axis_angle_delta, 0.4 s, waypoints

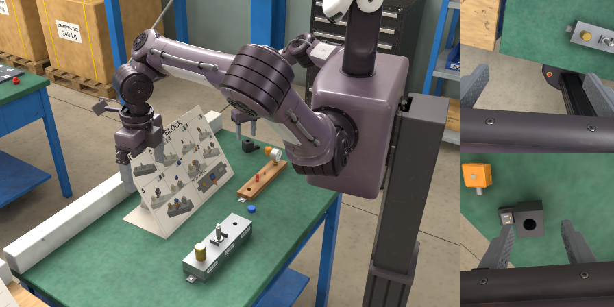R 541 -500 80, -1 0 -100, 63 77 0, 55. L 428 340 470, 0 0 -100, 0 -100 0, 110. Base. Camera -109 1040 1064, 36 -76 -54, -91 -41 -2

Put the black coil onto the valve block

right position: -0.4 -1.0 0.0; rotation: -0.41 0.04 -0.91 0.1
left position: 0.1 0.0 0.0; rotation: -0.69 0.72 0.09 0.1
base: 0.0 0.0 0.0
